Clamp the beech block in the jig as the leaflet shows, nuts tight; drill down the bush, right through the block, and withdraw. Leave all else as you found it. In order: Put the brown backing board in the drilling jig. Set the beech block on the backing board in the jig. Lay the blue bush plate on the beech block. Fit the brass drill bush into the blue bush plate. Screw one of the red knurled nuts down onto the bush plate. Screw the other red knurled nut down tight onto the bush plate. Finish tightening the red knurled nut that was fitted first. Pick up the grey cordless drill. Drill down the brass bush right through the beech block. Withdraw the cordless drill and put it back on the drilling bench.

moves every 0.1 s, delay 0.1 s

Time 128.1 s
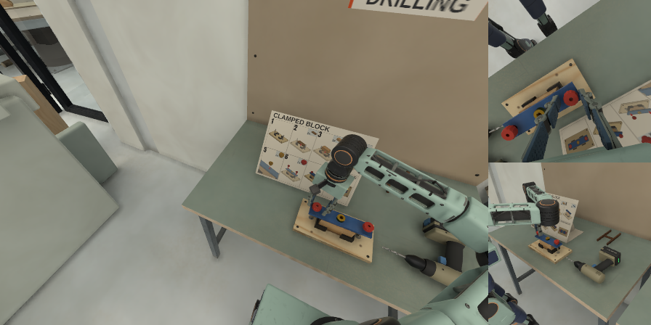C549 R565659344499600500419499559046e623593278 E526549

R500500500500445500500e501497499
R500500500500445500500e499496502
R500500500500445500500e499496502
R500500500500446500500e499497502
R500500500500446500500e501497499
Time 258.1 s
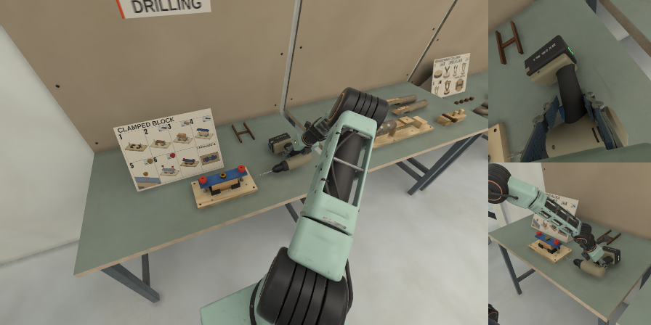C546 R558676441479587544597514518052e558557345 E479546

R498506500501500503500
R499505499
R499503499
R499501498
hold
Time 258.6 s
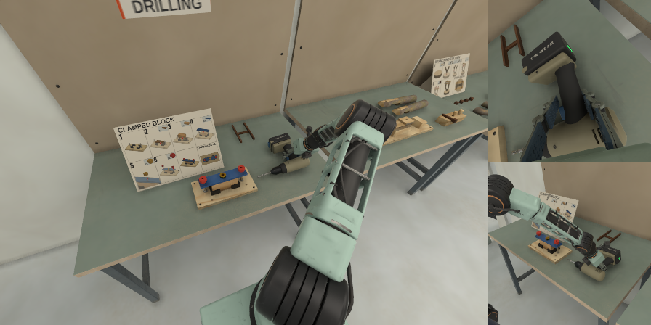C546 R557681442475585547597519518053e563563345 E479546

R500499499
hold
R500499499
hold
hold
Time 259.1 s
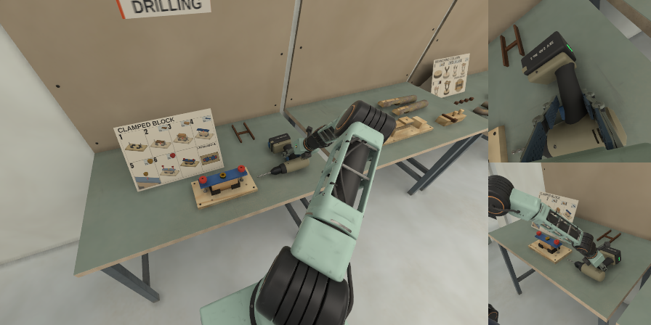C546 R557681442474585547596520518052e563563345 E479546

hold
hold
R500499499500500499504
hold
R500499499500500499508
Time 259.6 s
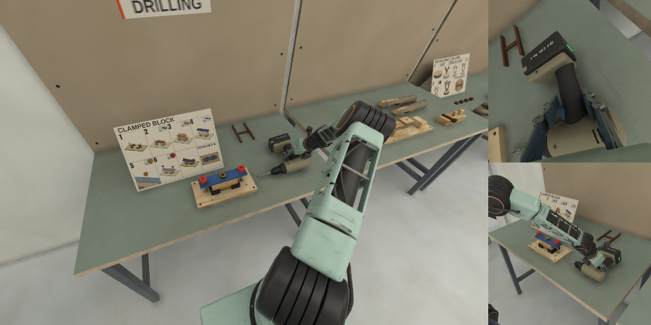C546 R557681442474585547596520518053e563563345 E479546

hold
R499500500500500498510
hold
R501499500
hold
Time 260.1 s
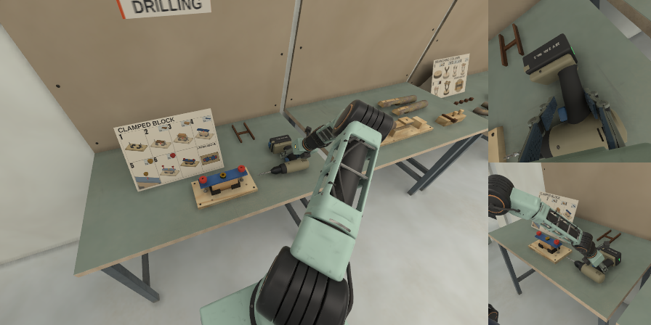C546 R557681443476585547597518518065e563563345 E479546

hold
hold
hold
R500500500500500500494
hold
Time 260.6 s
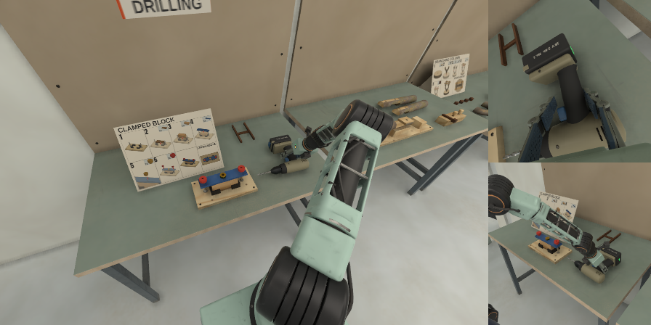C546 R557681443476585547597518518065e562563345 E479546

hold
R500500500500500500520
hold
hold
hold
